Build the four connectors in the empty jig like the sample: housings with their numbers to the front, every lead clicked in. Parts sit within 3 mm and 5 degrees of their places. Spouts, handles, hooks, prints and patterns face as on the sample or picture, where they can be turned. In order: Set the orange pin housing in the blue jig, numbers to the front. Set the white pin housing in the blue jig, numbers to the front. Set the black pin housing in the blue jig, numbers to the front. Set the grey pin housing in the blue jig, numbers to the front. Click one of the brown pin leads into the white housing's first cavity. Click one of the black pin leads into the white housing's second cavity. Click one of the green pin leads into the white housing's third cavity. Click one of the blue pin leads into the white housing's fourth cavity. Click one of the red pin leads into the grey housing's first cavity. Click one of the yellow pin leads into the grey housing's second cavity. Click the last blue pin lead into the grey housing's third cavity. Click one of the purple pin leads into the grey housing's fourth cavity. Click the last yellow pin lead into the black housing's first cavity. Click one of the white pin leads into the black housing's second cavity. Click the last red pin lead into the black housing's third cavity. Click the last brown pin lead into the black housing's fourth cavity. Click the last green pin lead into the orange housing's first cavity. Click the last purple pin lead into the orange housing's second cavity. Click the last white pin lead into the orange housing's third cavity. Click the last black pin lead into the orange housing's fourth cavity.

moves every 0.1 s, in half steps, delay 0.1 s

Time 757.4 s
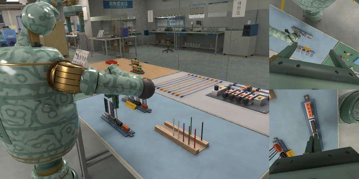C519 R465614510501600500418500442004e506565450 L420506525500600500424500565110e356480546

hold
hold
hold
hold
hold
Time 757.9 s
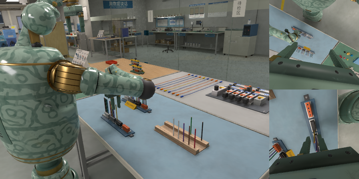C519 R465614510500600500418500442026e506565450 L420506525500600500424500565110e356480546

R499480498
R503458497
R518442489
R538438479
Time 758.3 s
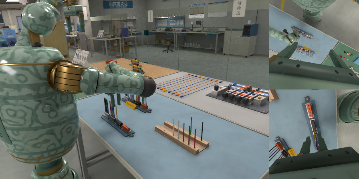C519 R466608510500600500418500442026e507563450 L420506525500600500424500565110e356480546

R563458466
R581484455
R588496451499500498500
R588500449
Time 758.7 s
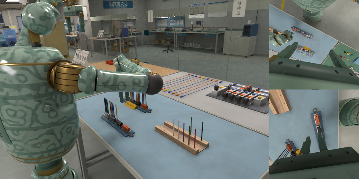C519 R481600501500600500418500442026e513556439 L420506525500600500424500565110e356480546

R588502451
R588502451
R590502450
R590500450
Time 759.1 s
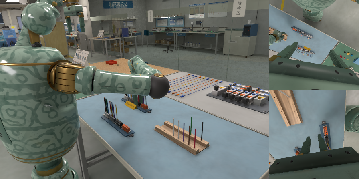C519 R501601490500600501418500442026e517553421 L420506525500600500424500565110e356480546

R588500451498500499500
R590500450
R590502450
R588502451
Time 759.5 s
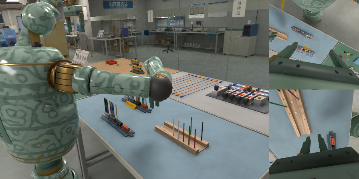C519 R522601479500600500418500442026e517550408 L420506525500600500424500565110e356480546

R585508454
R579516456
R552530469
R525540487
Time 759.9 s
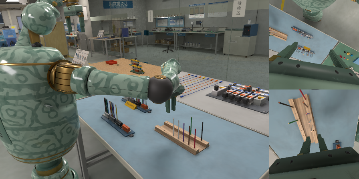C519 R539604469500600500418500442026e516549401 L420506525500600500424500565110e356480546

R509532495
R502516499
R498506501
hold
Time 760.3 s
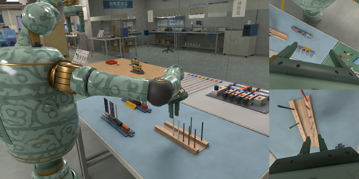C519 R542610468500600500418500442026e515551400 L420506525500600500424500565110e356480546

hold
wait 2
R502516499
R502532499
R500536500
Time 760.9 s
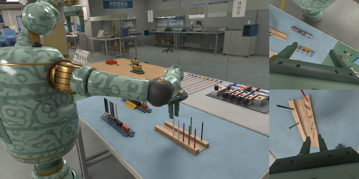C519 R542612468500600500418500442026e515552401 L420506525500600500424500565110e356480546

R500530500
R500516500
hold
hold
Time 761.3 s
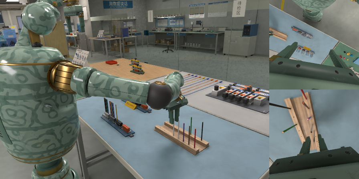C519 R542618469500600500418500442026e515554401 L420506525500600500424500565110e356480546

R499500498500500500474
hold
hold
hold
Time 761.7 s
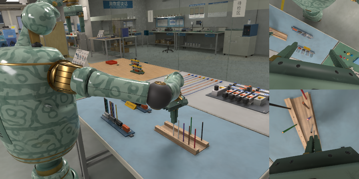C519 R542618468500600500418500442004e515554401 L420506525500600500424500565110e356480546

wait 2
R498480501
R496460501
R486444508
R467436517
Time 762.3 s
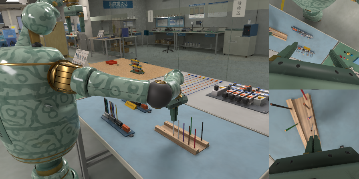C519 R542615469500600500418500442004e515553401 L420506525500600500424500565110e356480546

R442452530
R420476541
R411488545
R411490545
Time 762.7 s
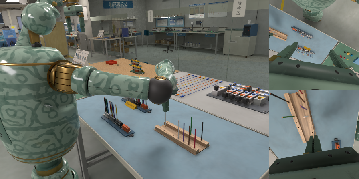C519 R532604474501600500418500442004e516550403 L420506525500600500424500565110e356480546

R409492546e505502540
R409492546
R409492548
R411492545501500502500
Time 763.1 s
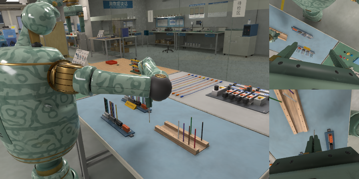C519 R510602485501600500418500442004e517551413 L420506525500600500424500565110e356479546

R409492546
R409492546502500501500
R409492548
R409494548
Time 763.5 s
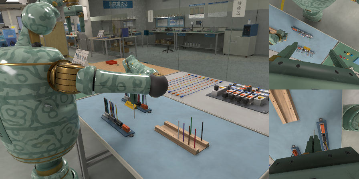C519 R490601496501600500418500442004e516554428 L420506525500600500424500565110e356480546

R415500544
R421510538
R447528525
R476540511
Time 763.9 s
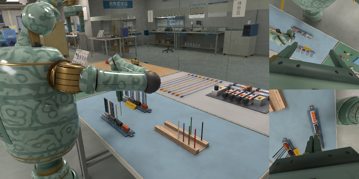C519 R470601506501600500418500442004e510557446 L420506525500600500424500565110e356479546

R492534502
R498516501
R500506500
hold
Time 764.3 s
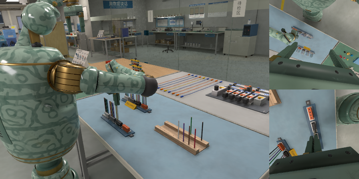C519 R467608507500600500418500443004e508561448 L420506525500600500424500565110e356480546

hold
hold
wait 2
R498504499
R498512499
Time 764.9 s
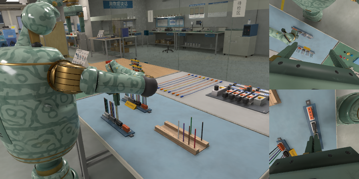C519 R467608507500600500418500442004e508561448 L420506525500600500424500565110e356480546

R498514501
R500512500
R500512500
R500514500
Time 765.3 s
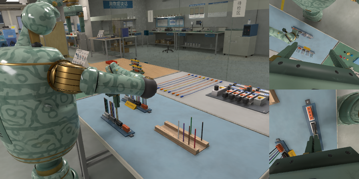C519 R467611507500600500418500442004e508563447 L420506525500600500424500565110e356480546

R499516498
R499518498
R499514498
R500510500
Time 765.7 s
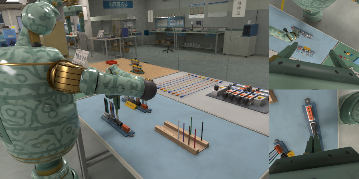C519 R467614507500600500418501442004e507565447 L420506525500600500424500565110e356480546

hold
hold
R499510498
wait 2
R499506498
R499500498500500500522
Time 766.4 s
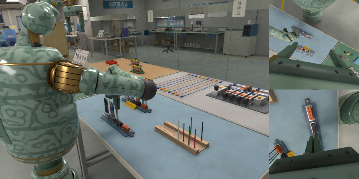C519 R467614507501600500418501442004e507565447 L420506525500600500424500565110e356480546

hold
hold
R500498500
hold
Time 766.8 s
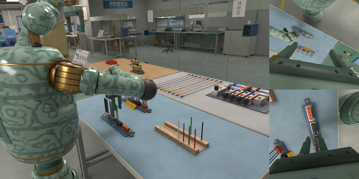C519 R467614507501600500418501442026e507565447 L420506525500600500424500565110e356480546

hold
hold
hold
R500480500
R503458497
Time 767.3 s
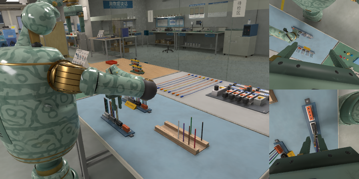C519 R467614507501600500418501442026e507565447 L420506525500600500424500565110e356480546

R519442485
R538436471
R563458456
R580484443498500501500
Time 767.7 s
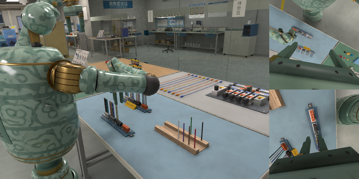C519 R472603504501600501418501442026e511558443 L420506525500600500424500565110e356480546

R585498437
R587500439
R585500439
R587500439
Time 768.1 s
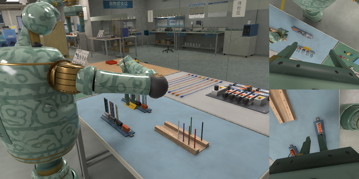C519 R490601491500600500418500442026e516554423 L420506525500600500424500565110e356480546

R586500437
R586500437
R585502439
R585502439498500499500
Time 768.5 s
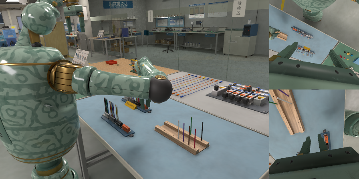C519 R510601477500600501418500442026e516550405 L420506525500600500424500565110e356480546

R587500439
R585500439
R587500439
R587500439
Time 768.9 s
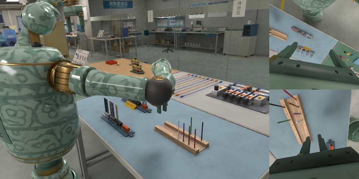C519 R527601466500600500418500442026e514547392 L420506525500600500424500565110e356480546

R585500439
R583500440
R583504440
R578512445
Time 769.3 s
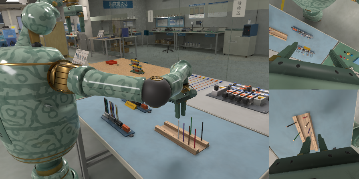C519 R548601450499600501418500442026e512546387 L420506525500600500424500565110e356480546

R556530462498500499500
R528542482
R509534495
R500518500
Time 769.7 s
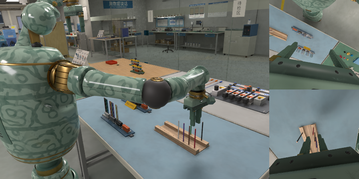C519 R561608441499600500418500442026e512547388 L420506525500600500424500565110e356480546

hold
R500502500
R500500500
hold
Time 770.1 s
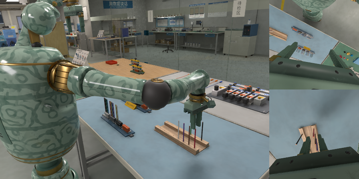C519 R561610441500600500418500442026e512548388 L420506525500600500424500565110e356480546

hold
R502514499
R506532498
R504536499
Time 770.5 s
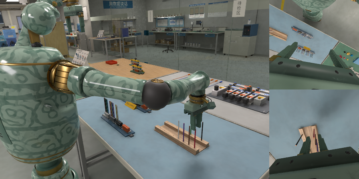C519 R561611441500600500418500442026e512548388 L420506525500600500424500565110e356480546

R500530500
R498518501
hold
hold
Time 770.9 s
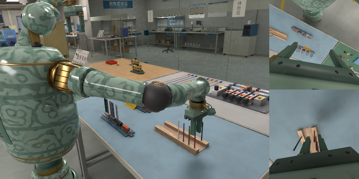C519 R562618441500600500418500442026e512550389 L420506525500600500424500565110e356480546

R500498500500500500474
hold
hold
hold
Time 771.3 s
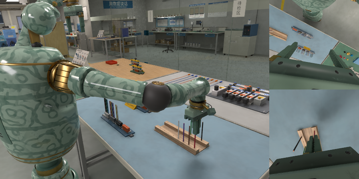C519 R562618441500600500418500442004e512550389 L420506525500600500424500565110e356480546

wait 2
R499480498
R499458498
R500434500
R498416501
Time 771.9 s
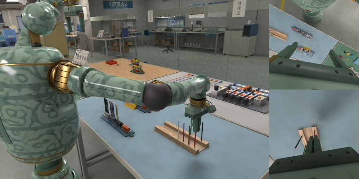C519 R562614441500600500418500442004e512549389 L420506525500600500424500565110e356480546

R498404501
R495398504
R479402514
R458416528
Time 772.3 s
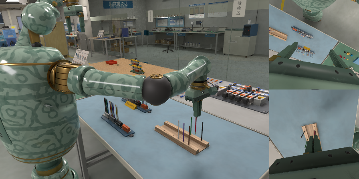C519 R562596441500600500418500442004e512543388 L420506525500600500424500565110e356480546

R435450545500500500500e504482505
R420482555
R414504559
R413516559
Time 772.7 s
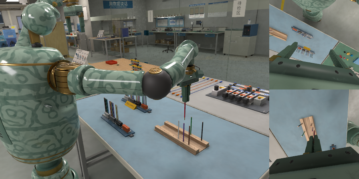C519 R548581450501600500418501442004e513540388 L420506525500600500424500565110e356480546

R411520560
R409522560
R413522559502500501500
R411522562
